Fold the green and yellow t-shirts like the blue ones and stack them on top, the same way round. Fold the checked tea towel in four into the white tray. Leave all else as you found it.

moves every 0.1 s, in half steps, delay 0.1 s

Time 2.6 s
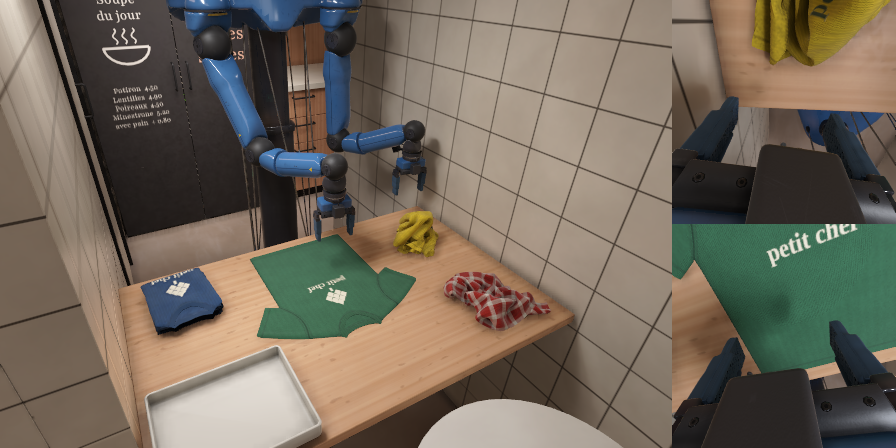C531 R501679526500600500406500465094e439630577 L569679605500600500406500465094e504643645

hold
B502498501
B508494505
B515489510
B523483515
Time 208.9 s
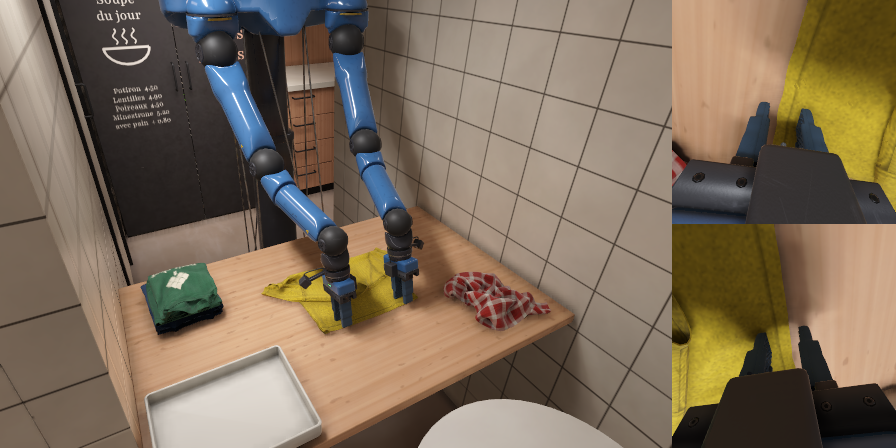C531 R508702458513597478547474415032e450624532 L551702482512597477446526580032e524622570

R488474522501504501500 L484474521503500500500
R482484531507510502500 L481484527506500503500
R477492539511516500500 L478490532507498507500
R472492546516522502500 L474492536510498510500
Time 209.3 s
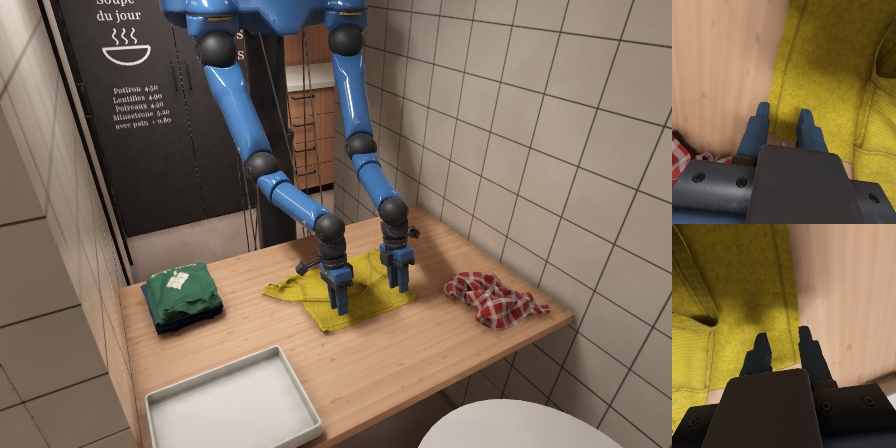C531 R504697464511597480542477412032e446629537 L547697487511597479445523580032e521627576

R471494553517526503500 L472494540514498512500
R471494553520528503500 L471496542514496512500
R471496550520528503500 L471494539514496512500
R472496549518528502500 L474496539514498512500
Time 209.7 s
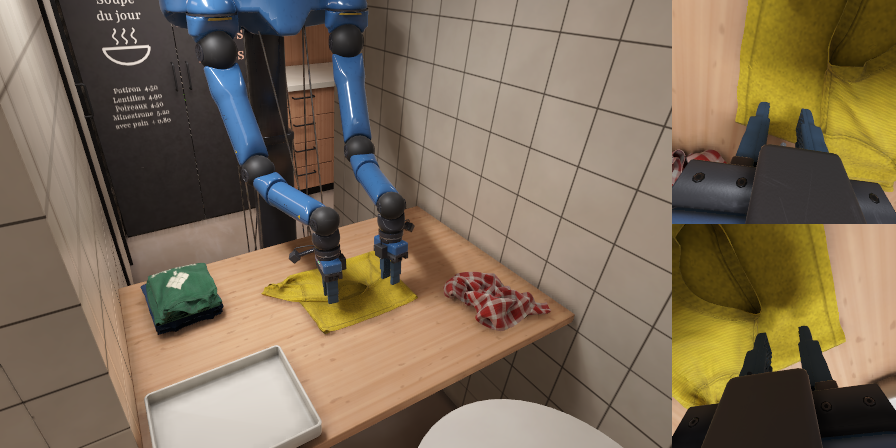C531 R498695476507599491524490403032e442632542 L541696496503599489442511581032e520629580

R475498543517524503500 L477496533511498512500
R481498532514518503500 L483498525508498509500
R491498520508512500500 L490500515507498504500
R497498508 L496500507
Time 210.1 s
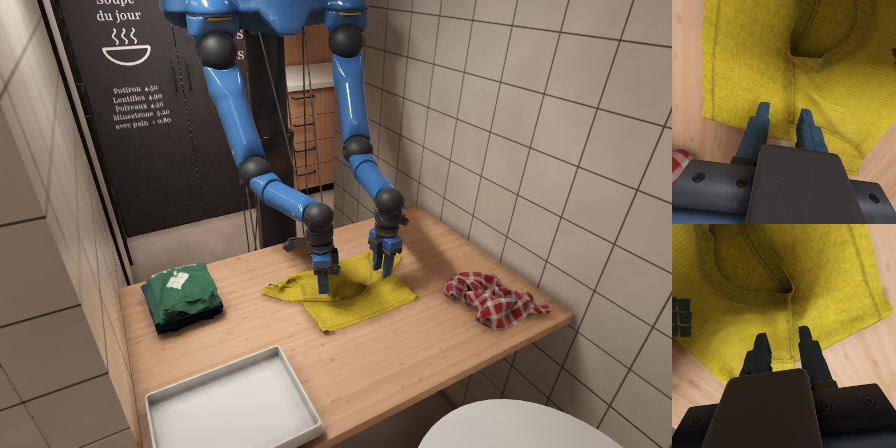C531 R493695484505600502508501400032e439634545 L536695502496600496440500580032e520630582

R499500501
hold
hold
R499504499500502500503 L497504500500496500503
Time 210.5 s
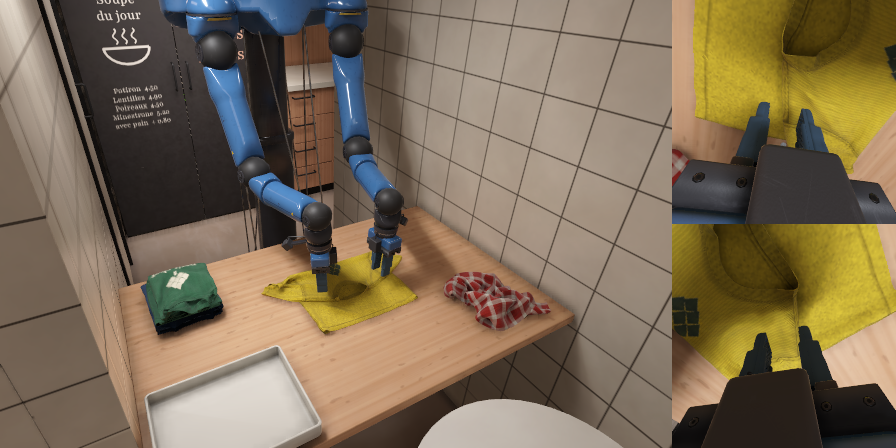C531 R493695485505600502507502400032e439634545 L536695503496600498440499580032e520630582

R500510497500504503500 L493510498500490500500
R500516494500504503500 L489516500501486499500
R502520493499504501500 L486520500501484499500
R500522494499506501500 L489522500501484499500
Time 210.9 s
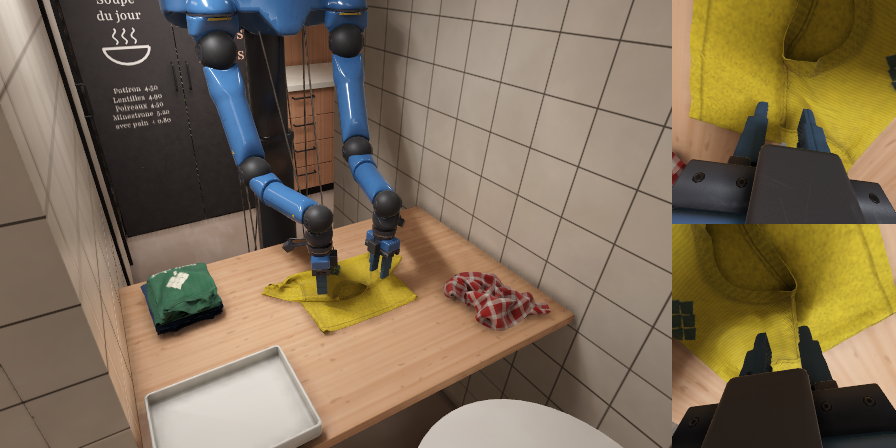C531 R493698484503600502504502400035e440634544 L534698503496600498434499575035e519630582

R500520497 L492522500501488499500
R500518497500502500500 L494520500500494500500
R500518500 L499518501
R500518500 L500518500
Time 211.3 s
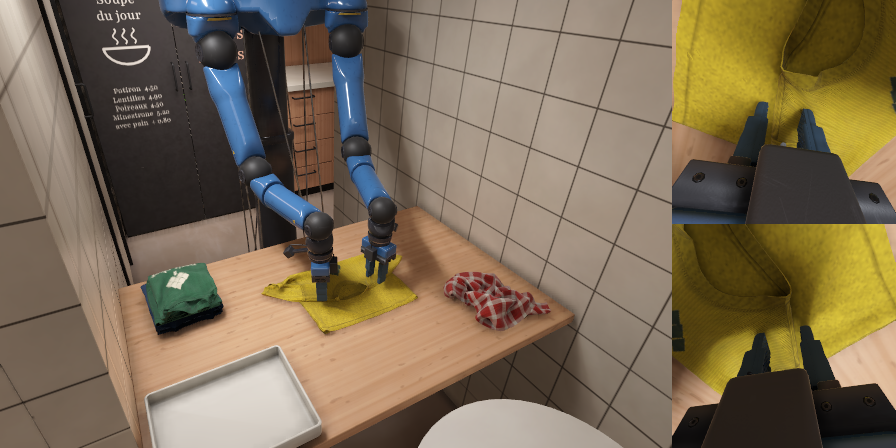C531 R493702483503600502501502400035e441633543 L532702503497600498428499570035e518630581

R500518500 L500518500
R500514500 L500512500
R499510501 L500508500
R500504500500500500497 L500504500
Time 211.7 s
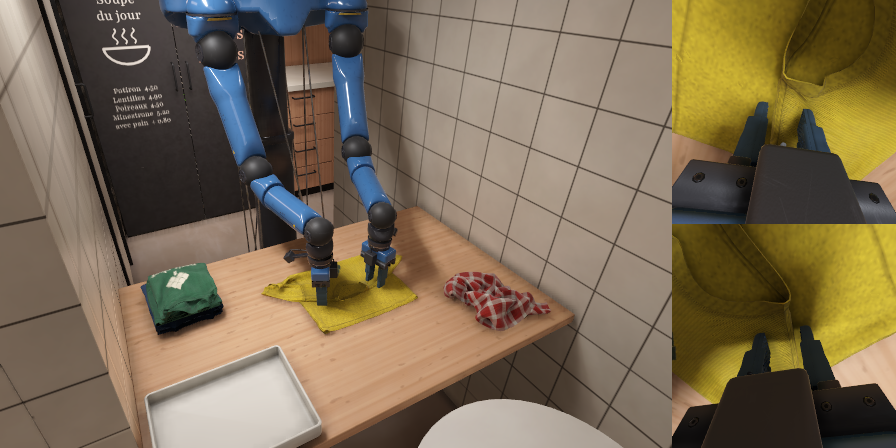C531 R493706483503600502501502400035e441633542 L533706503497600498428499570035e518629580

hold
L500500500500500500497
L500500500500500500490
L500500500500500500490
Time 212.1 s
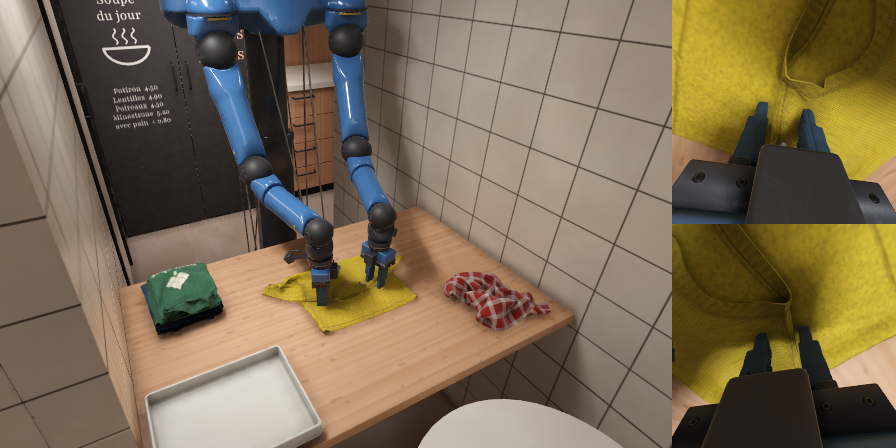C531 R493706483503600502501502400032e441633542 L533706503497600498428499570035e518629580

L500502500500500500497
L500500500500500500509
R500500500500500500503 L500500500
hold
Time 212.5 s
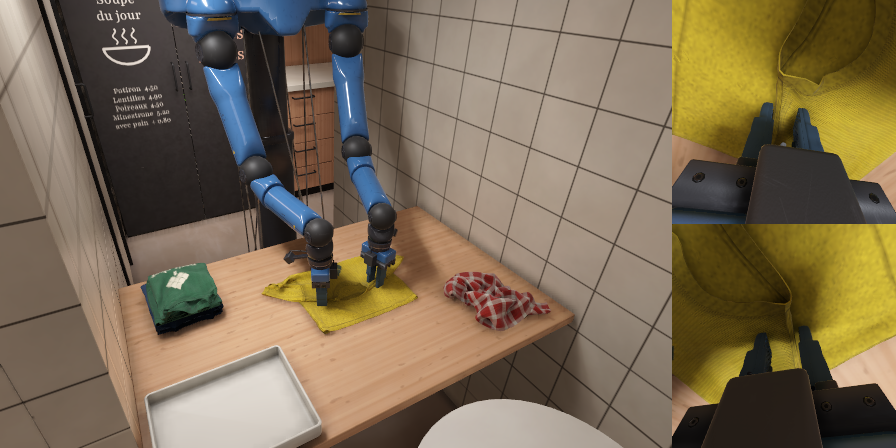C531 R493706483503600502501502400032e441633542 L532706503497600498428499570026e518629580

hold
hold
R500500500500500500503
R500500500500500500497
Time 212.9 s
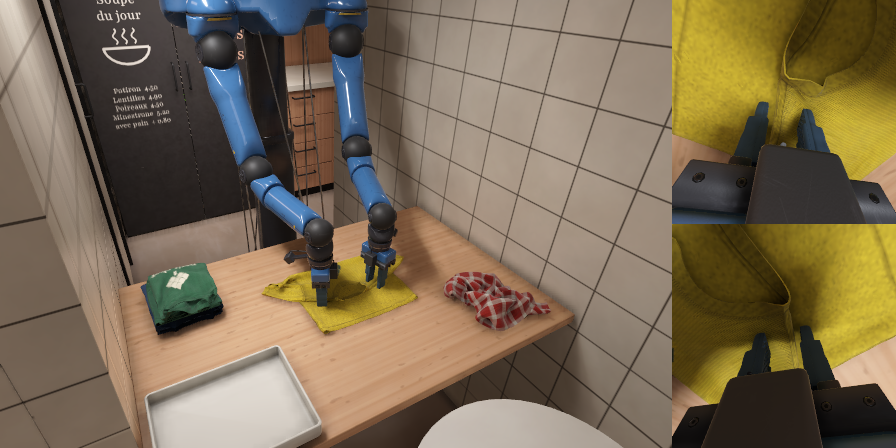C531 R493706483503600502501502400035e441633542 L533706503497600498428499570034e518629580

hold
R500500503500500500494 L500500500500500500494
R500500503500500500494
R500500500499500499494
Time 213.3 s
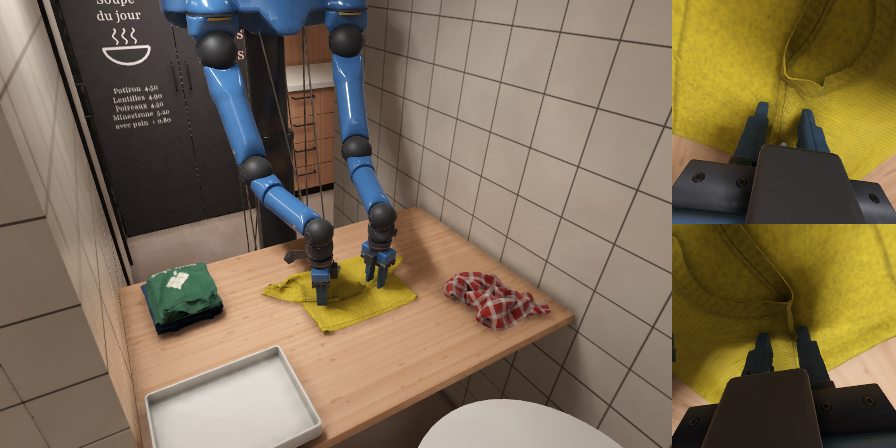C531 R493706483503600502501502400026e441633542 L533706503497600499428499570034e518629580

R499500499499500499494
R500500500500500500494 L500500500500500500494
R500500500500500500494
R500502500500500500494 L500502500500500500494
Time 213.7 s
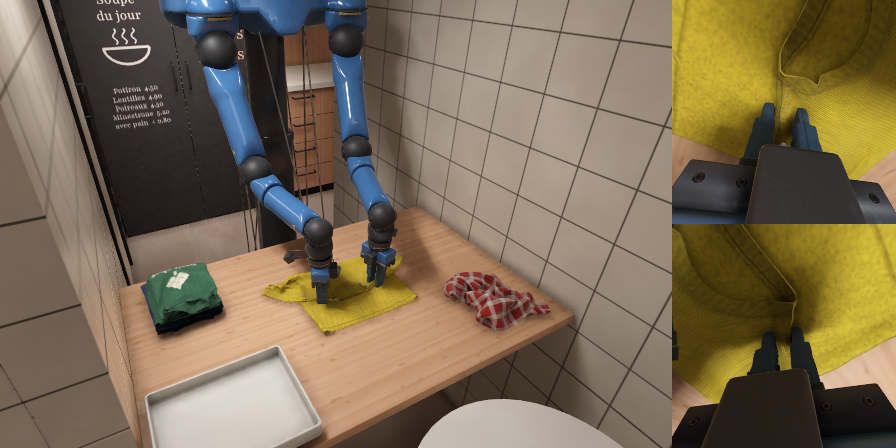C531 R493706483504600502501502400015e441633543 L532706503497600499428499570023e518629580

R500502500500500500495
R500500500500500500496 L500500500500500500494
hold
R499500499500500500497 L501502499500500500497
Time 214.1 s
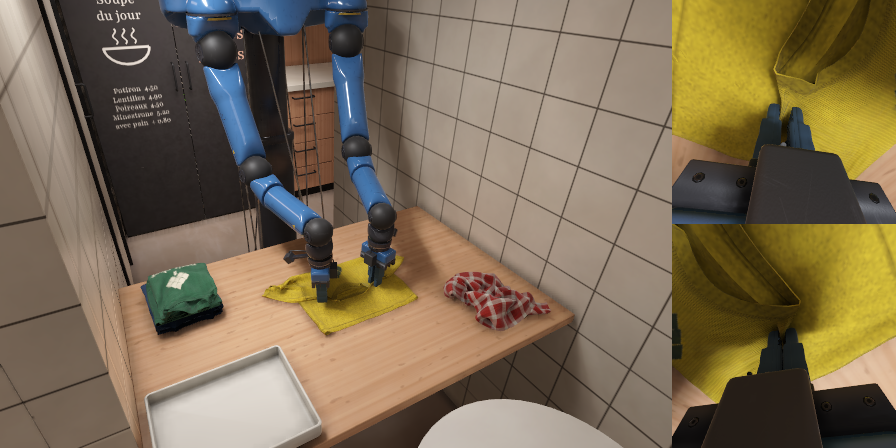C531 R493706483504600502501502400006e441633543 L532706503497600499428498570011e518629580

hold
L500500500499500499497
hold
L501502501500500500500
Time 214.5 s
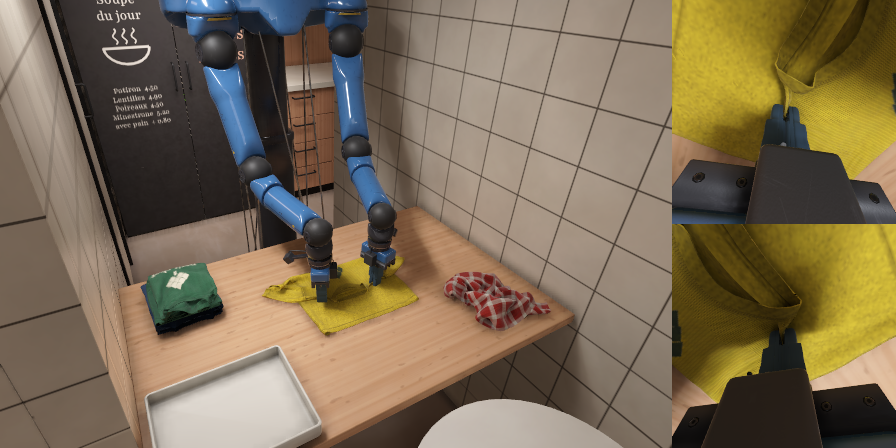C531 R493706483504600502501502400003e441633543 L532706503497600498428499570004e518629580

R500500500499500501504
L500502500500500500497
hold
hold
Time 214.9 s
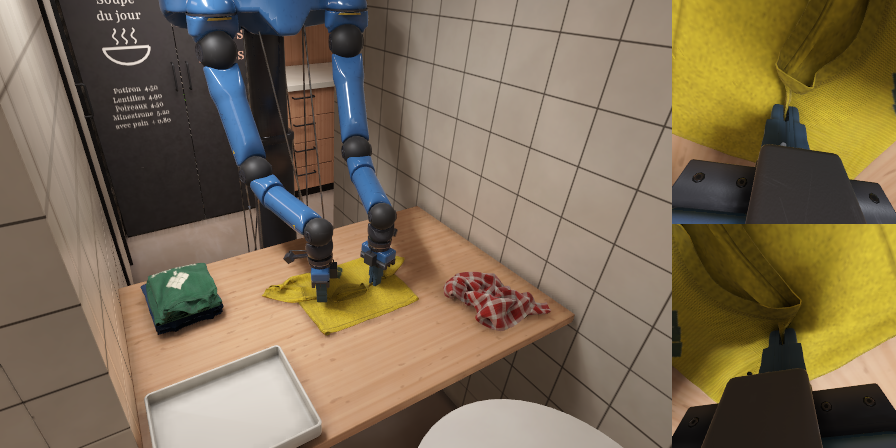C531 R493706483503600501501501400003e441633543 L532706503497600498428499570004e518629580

L501502501500500500504
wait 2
R501494501500498500490 L500494503500500500490
R499484504 L499484504500502500500
R497470508501496499500 L497470508500504500500
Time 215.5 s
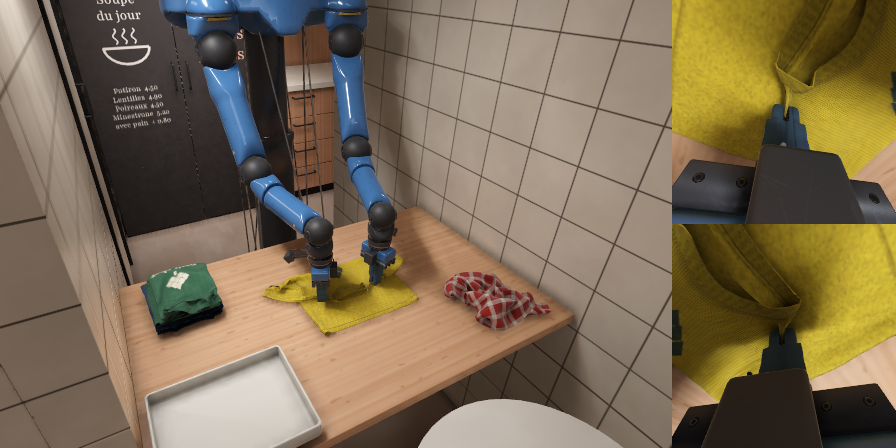C531 R493704483503600501502501400003e440633543 L532704503497600498429499570004e518630581

R497458511501492499500 L494458511500506500500
R496450513501492499500 L493452515499508501500
R493448515501490499500 L491448517499508501500
R493450518499488499500 L491450520499508501500
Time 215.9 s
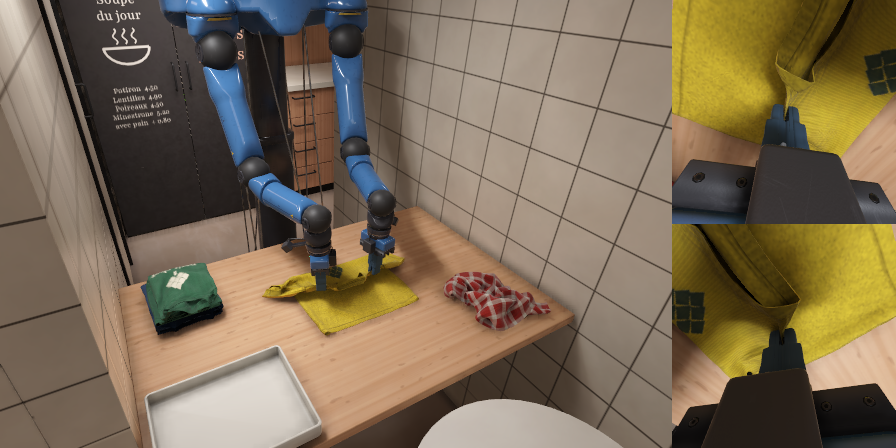C531 R492694486504600503509502400003e438635546 L531694506496600497433499574004e517633586

R493454521499488499500 L488454522500510500500
R488452528496482499500 L485452528497512497500
R485448534494478497500 L482448536494514497500
R481448543492474497500 L478448543493514496500
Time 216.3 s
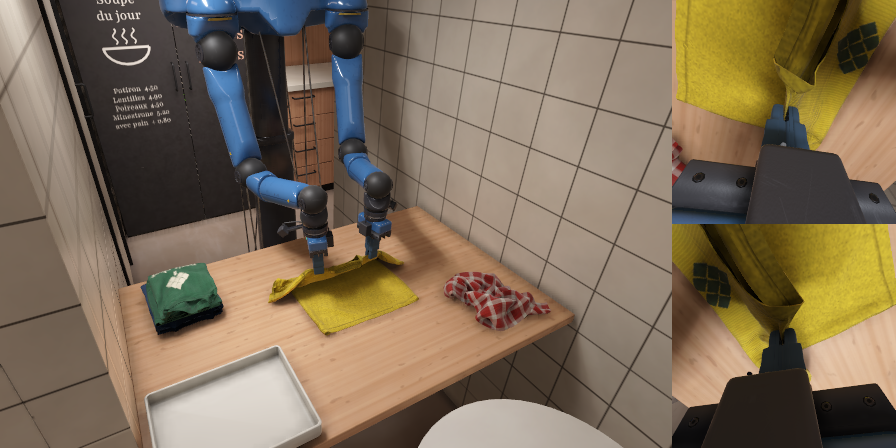C531 R489683492506600500522498402003e434638552 L528683512497600495440502580004e515636593

R478450549489472497500 L475450549492516494500
R478460552489472497500 L473460553492516494500
R478472552493474498500 L473472553494516494500
R476488550496476499500 L474488550497516497500
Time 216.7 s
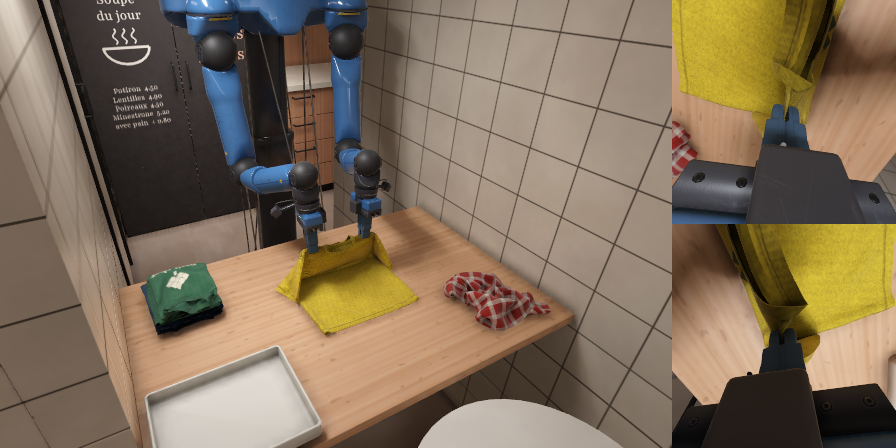C531 R484674503509599493541490409003e427641562 L522674524500599489450510586004e512641606

R476502548497480500500 L474502548499514499500
R475514549499482501500 L474514550500514497500
R474522550499484501500 L473522553501514499500
R472528552499484501500 L472528552501512499500
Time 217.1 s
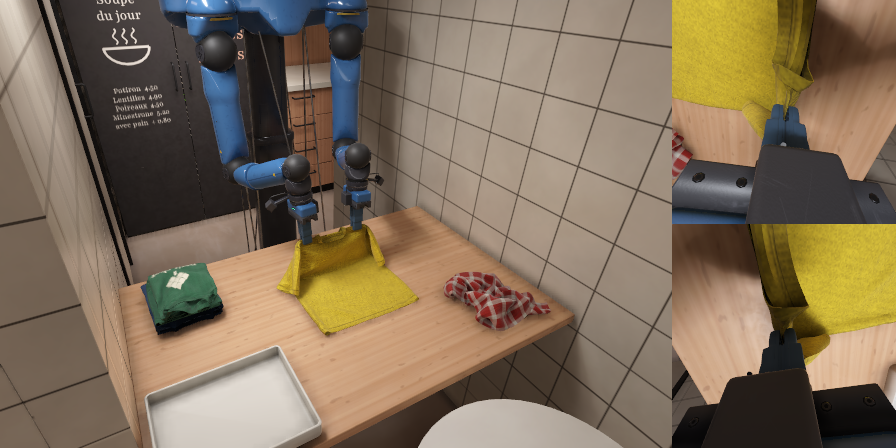C531 R479677514510599493554489417003e418643571 L516677535500599488460511591004e509643618

R474530550499486501500 L472530552501512499500
R476532548500488500500 L474532548500512500500
R478532543501488501500 L478532543500510500500
R481534538501488501500 L479534539500510500500
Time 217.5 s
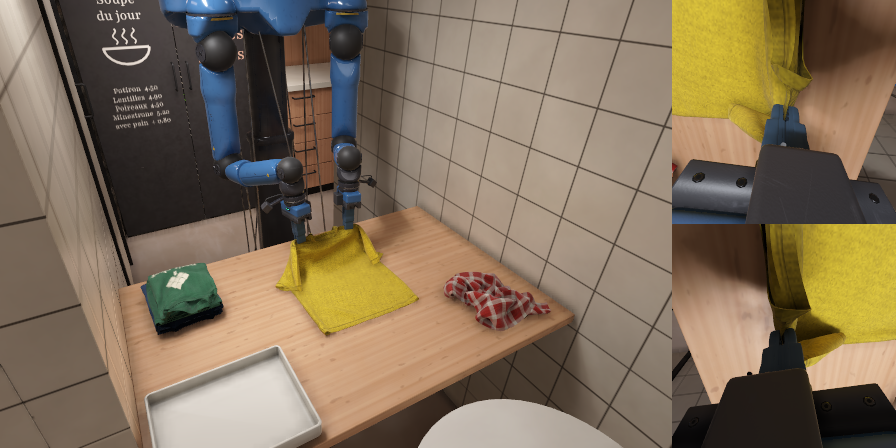C531 R474683525510599494562489423003e409643580 L511684546500599489468511594004e509643630

R484536535500490500500 L481536535500508500500
R482540534500492500500 L482540534501508499500
R484540532499492501500 L482540534501508499500
R484538529500494503500 L484538529501506501500
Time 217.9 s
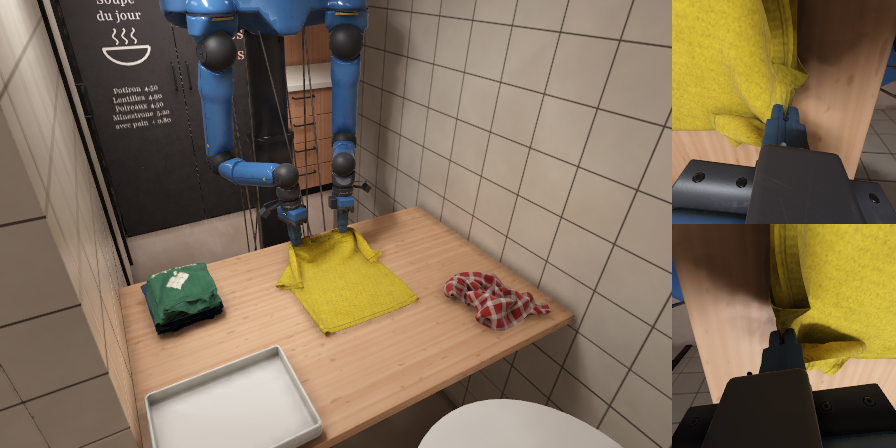C531 R470692532509599494567489427003e402642585 L507692553500599489474511596004e509642639

R487536527501494501500 L487538527501504501500
R487534524503494500500 L488534522501504501500
R490530521501494501500 L488530522503504500500
R488528520501496501500 L488528520503504500500
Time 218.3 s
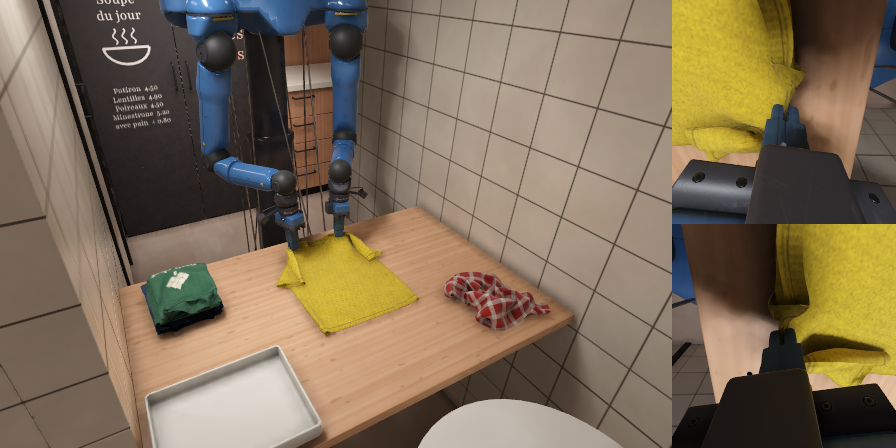C531 R467700538508600495571491430003e397641587 L504700559499600491477509597004e510642644

R490526518504496501500 L490526518503502503500
R493522513504496501500 L491520514503502503500
R494514508 L496512510
R497506506501498501500 L499506504503500500500
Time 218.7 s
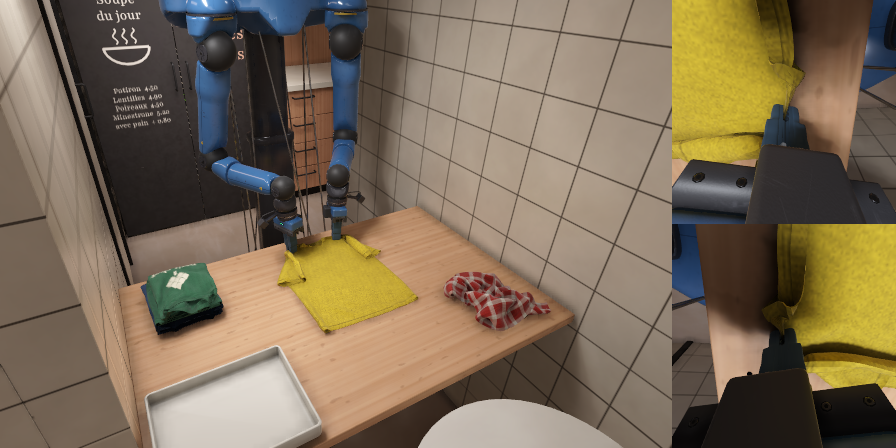C531 R465704541508600498572493431003e396640588 L502704562498600492478507597004e510641646

hold
hold
hold
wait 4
R499500501500500500523 L500502503500500500522
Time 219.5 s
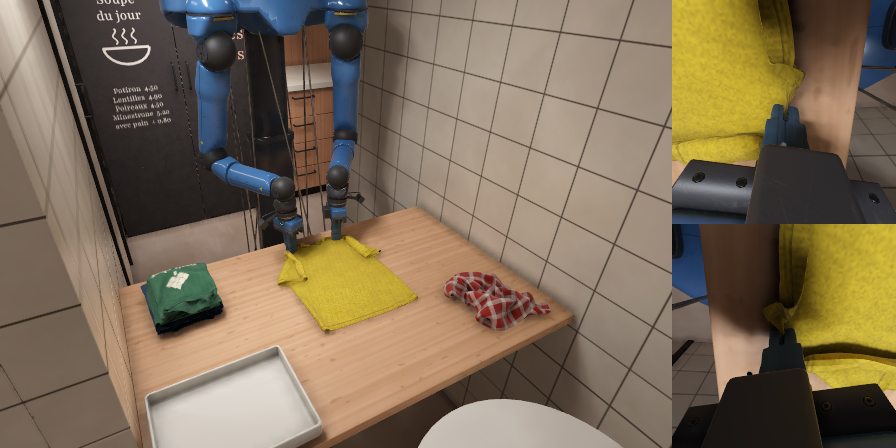C531 R465705541507600498573493432003e396640588 L502705562498600493478506597004e510641645

R499502504 L499502504
R497502506 L497502506
R496502507 L496502510
R494500511500502500500 L493502513
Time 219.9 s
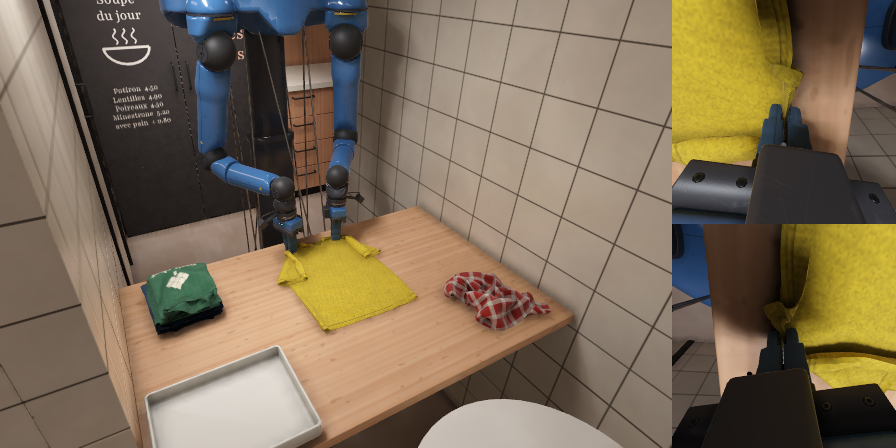C531 R465705542507600498573494432021e395640589 L501705563498600493478506597022e511641647

R493500515501504501500 L491500514501496501500
R490500521503506503500 L488500520503494503500
R487500527504508501500 L485500522503492503500
R487500527504508501500 L484500524504492501500
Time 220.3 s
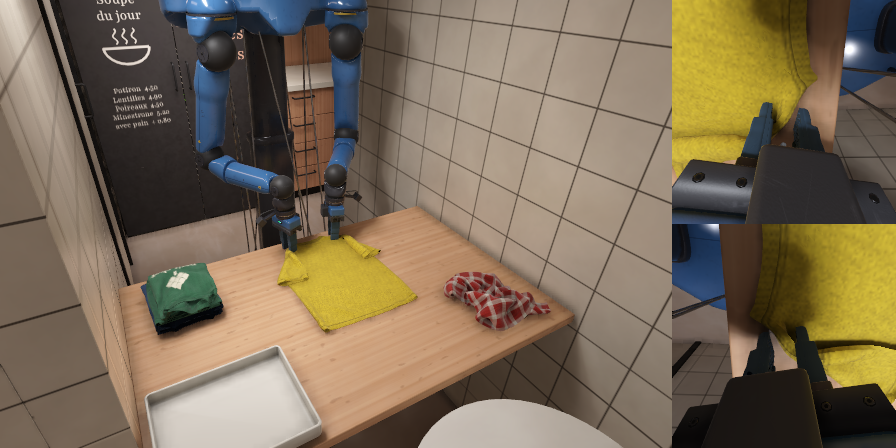C531 R462705547506600500570496428026e392639590 L499705567497600495474504596026e512640649

R488500525504508501500 L484500524506492503500
R490500521504508501500 L487500521504492504500
R491498517504506501500 L491498517503494503500
R496492510 L497492511
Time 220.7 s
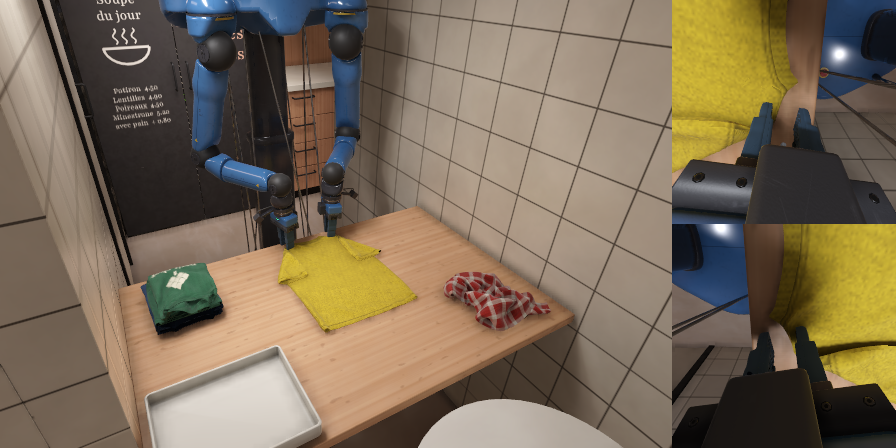C531 R460705551505600502566499425026e389638590 L496705572495600497468501595026e513640652

R497484503 L501484507
R493472498 L504472504
R492464497 L507464507
R490464496 L510464507500498500500
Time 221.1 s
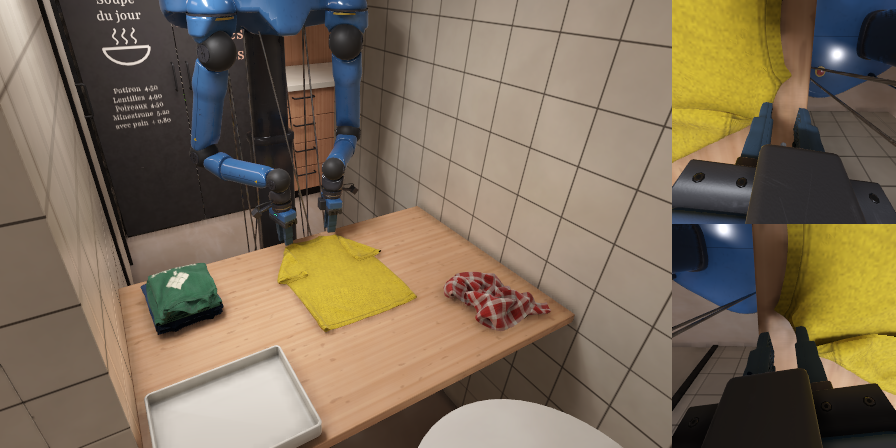C531 R459699551505600503565499424026e388638591 L497700573495600497468501595026e513639654

R490468493500502500500 L515468507500496500500
R490474484500510500500 L524474505500488500500
R491478476500518500500 L531480501500480500500
R491480470500524500500 L535484499500474500500
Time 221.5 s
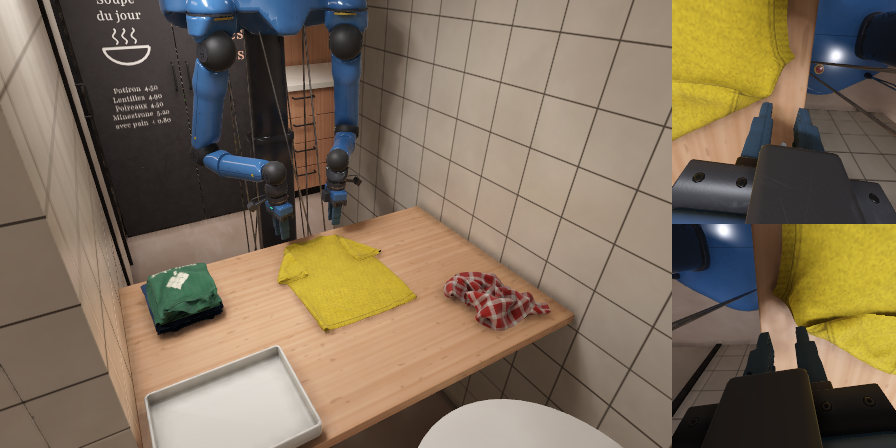C531 R456693548505600502560499420026e389638594 L502694574495600497460501592026e511639656

R494482467500528500500 L537484498500468500500
R494486467499530499500 L535488496500468500500
R494488470499528499500 L534490495500468500500
R495488469500528500500 L534490495500466500500
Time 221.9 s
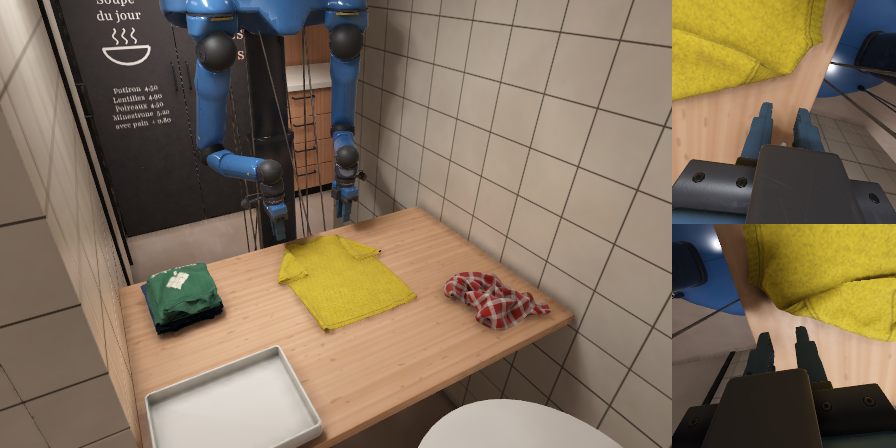C531 R455690541507600501541498409026e393638595 L510691574495600496439500579026e506639656

R495490469500528500500 L534490495497466500500
R496492470500528500500 L533490496497468500500
R496492470499528499500 L533492496500468500500
R496490470499528499500 L531492495500468500500
